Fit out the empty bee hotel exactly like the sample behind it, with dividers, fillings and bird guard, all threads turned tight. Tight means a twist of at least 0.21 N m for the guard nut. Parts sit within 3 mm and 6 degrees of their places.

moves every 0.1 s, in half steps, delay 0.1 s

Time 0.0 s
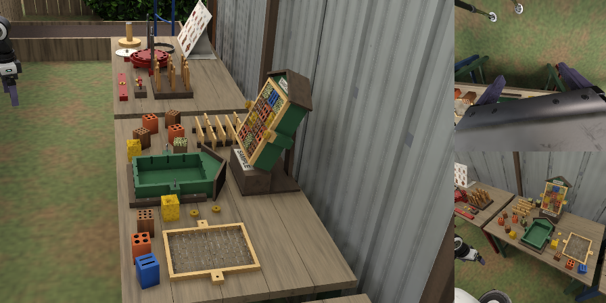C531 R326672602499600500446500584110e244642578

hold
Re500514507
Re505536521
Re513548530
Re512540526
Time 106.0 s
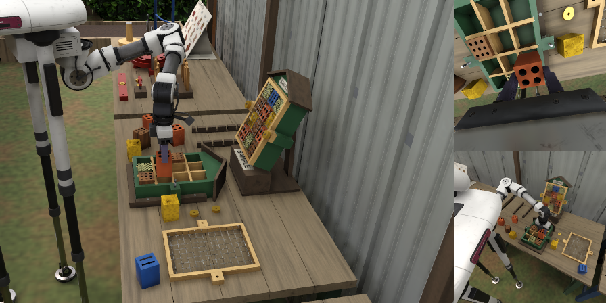C531 R455707580499600500522501402050e452633668

hold
hold
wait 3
R502514499505500506500
R505528496508500514500
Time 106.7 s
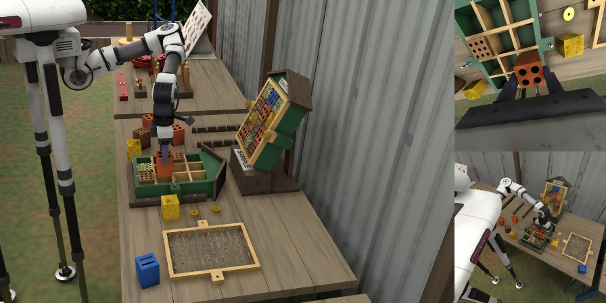C531 R455708580499600501522501402050e452633668

R505528496507500512500
R503516498
R503506498
R503502498499500498500
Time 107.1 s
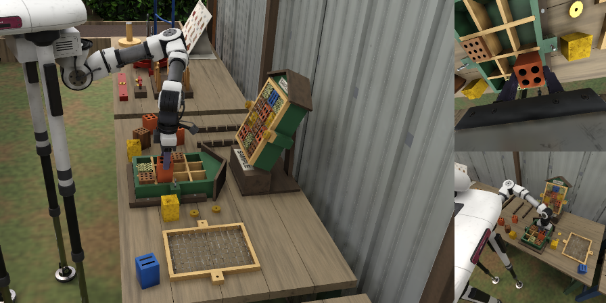C531 R456713579493600504522506403050e454637665

R502506499496500495500
R497514502494500492500
R494526502493500490500
R492538503493500490500
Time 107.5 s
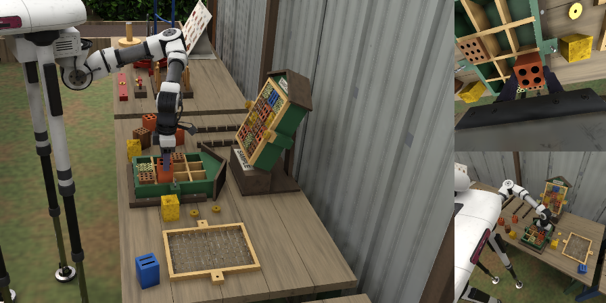C531 R455715579496600502522503403050e454637666

R494546502
R498546501
R500538500
R500526500
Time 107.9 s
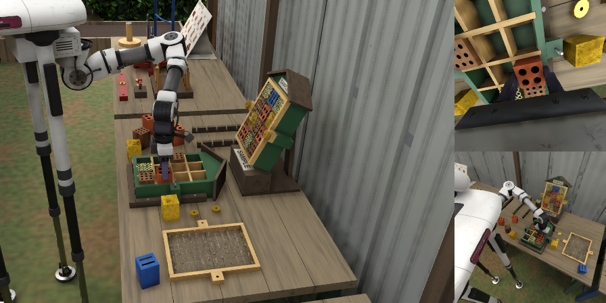C531 R455724580500600500522500402050e454641667

R500516500
R500508500
hold
hold
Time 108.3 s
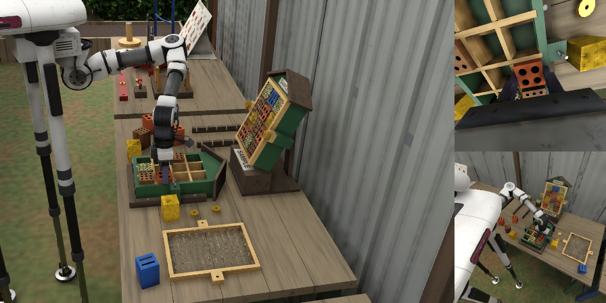C531 R455728580499600499522500402050e455643666

hold
R500500500500500500512
hold
hold
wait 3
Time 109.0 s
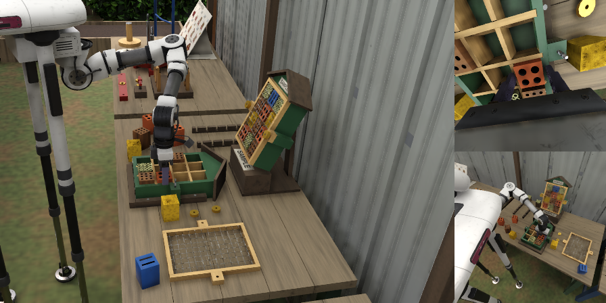C531 R455728580499600500522500402062e455643666

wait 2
R500484500
R500468497500500500503
R507452475500498500500
R514450448500496500500
R521462417500494500500
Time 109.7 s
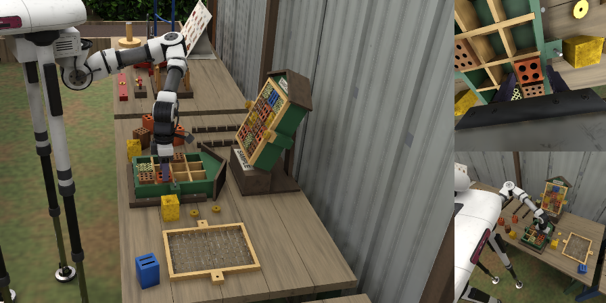C531 R456721576499600499523500403064e455639662

R526478401502494499500
R527494398502494499500
R524504408
R518514437500496500500
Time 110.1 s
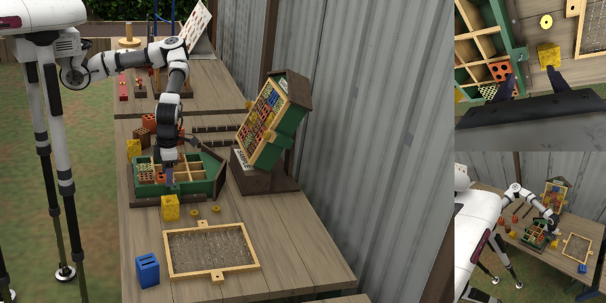C531 R460717559500600500526500404065e457640647

R509518466
R505516486
R502508493499500498500
hold
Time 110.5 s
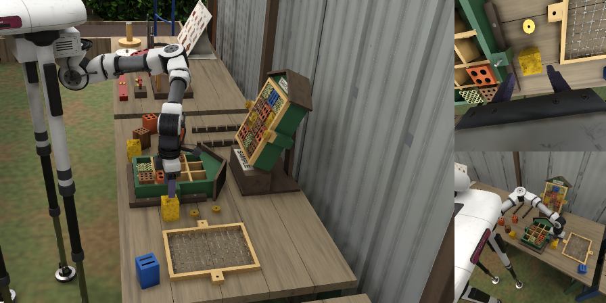C531 R463719550499600500528501404065e458643638

hold
hold
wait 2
R500512500
R503524500
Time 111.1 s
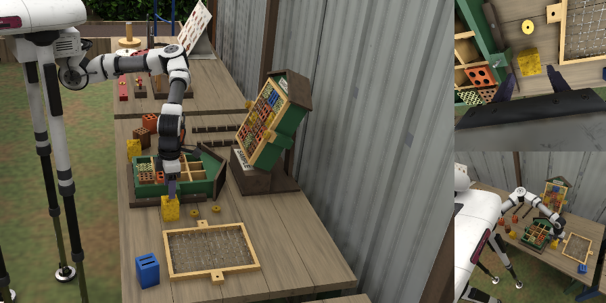C531 R463720550500600500528500404065e458643638

R503538500
R503542500
R501536502
R500526500
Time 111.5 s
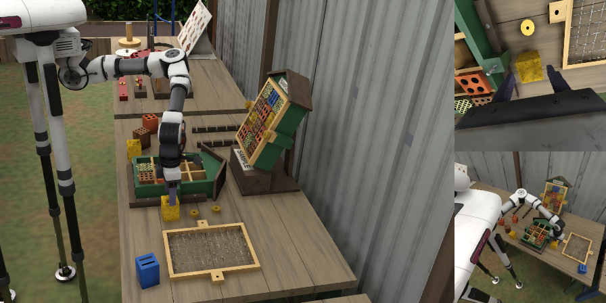C531 R463727550500600500528500404065e459647637

R500514500
hold
R500500500
R500500500500500500479
hold
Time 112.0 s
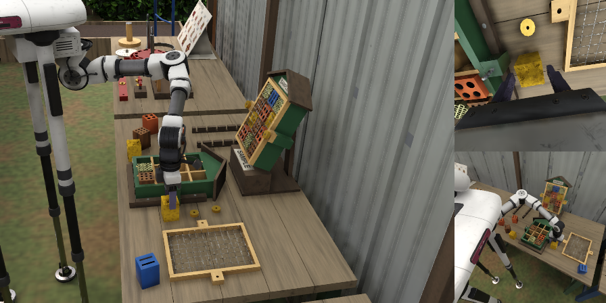C531 R463730550500600500528500404065e459648637

hold
hold
hold
hold
R500500500500500500493
R500500500500500500504
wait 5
R500486500
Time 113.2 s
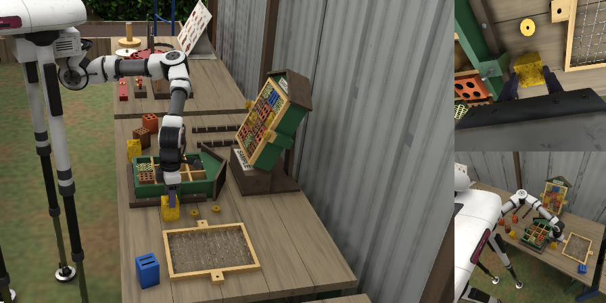C531 R463730550500600500528500404050e459649637

R500468500
R502444499500502500500
R501424502
R506406505500502500500
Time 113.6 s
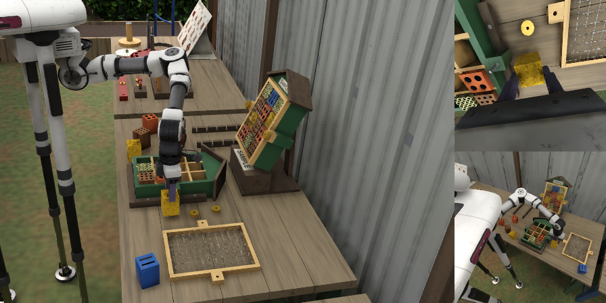C531 R463722550500600500527500404050e458645638

R511396512500502500500
R523400525500504500500
R535416544
R544450567500502500500
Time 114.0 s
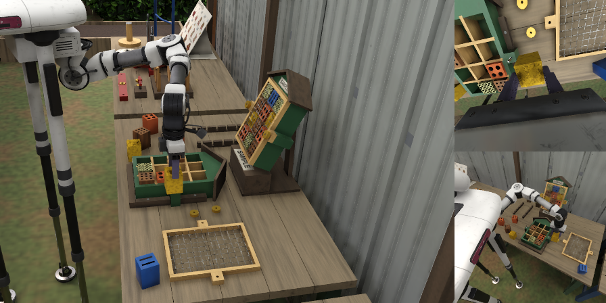C531 R467702554500600500525500403050e456636642

R543482588500502500500
R520498602500504500500e489500596
R496506602500504500500e482500597
R480524584e483506582
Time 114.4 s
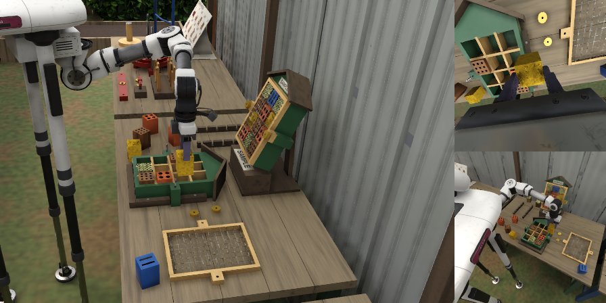C531 R472698574501600499523499403050e453633663

R481542561502502499500
R487544532
R495536514500502500500
R497520502
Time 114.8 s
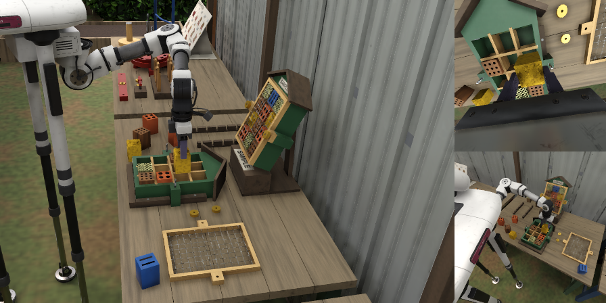C531 R469706583501600500522500402050e452635671

R498510501
hold
hold
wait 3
R503516498506500508500
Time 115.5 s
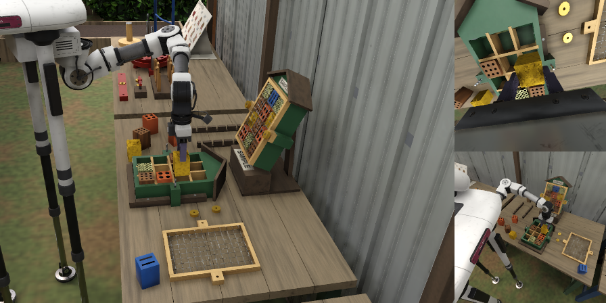C531 R469707583501600500522500402050e452636671

R506530495511500514500
R505530496
R502518499
R504506499500500500500
